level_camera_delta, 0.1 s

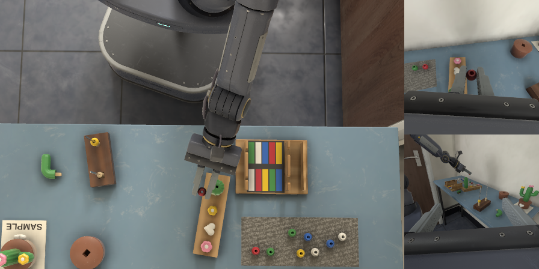R -517 1157 447, 77 11 -63, -63 -11 -77, 110. L -2 1259 43, -25 55 -79, -96 -1 29, 19. Base. Camera 1434, 0 99 13, 100 0 0

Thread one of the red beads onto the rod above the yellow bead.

R500500500500500500500 L451491523500506500496
